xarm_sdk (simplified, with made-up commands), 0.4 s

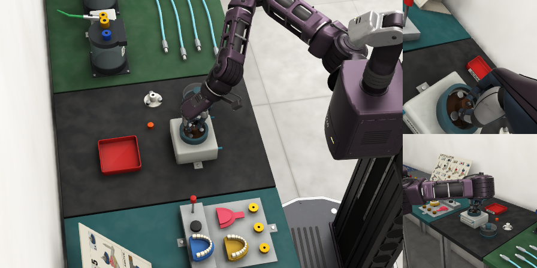R 460 -118 84, 0 0 -100, 95 31 0, 5, tips 13 27 104, 13 52 105, 5 37 58, -8 33 52, -17 33 47. Base. Camera 592 980 1566, -8 -58 -81, -100 9 3
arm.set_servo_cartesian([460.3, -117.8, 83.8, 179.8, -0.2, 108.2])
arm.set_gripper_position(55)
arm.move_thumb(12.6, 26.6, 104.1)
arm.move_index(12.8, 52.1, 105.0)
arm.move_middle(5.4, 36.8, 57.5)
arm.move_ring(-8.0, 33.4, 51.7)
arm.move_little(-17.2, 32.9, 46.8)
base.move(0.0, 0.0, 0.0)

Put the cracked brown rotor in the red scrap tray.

arm.set_servo_cartesian([460.7, -117.7, 111.0, 179.9, -0.2, 108.2])
arm.set_gripper_position(0)
arm.move_thumb(14.3, 43.1, 98.4)
arm.move_index(15.3, 35.4, 98.3)
arm.move_middle(5.5, 36.9, 54.0)
arm.move_ring(-7.9, 33.4, 49.1)
arm.move_little(-17.3, 32.9, 44.4)
base.move(0.0, -0.1, 0.0)
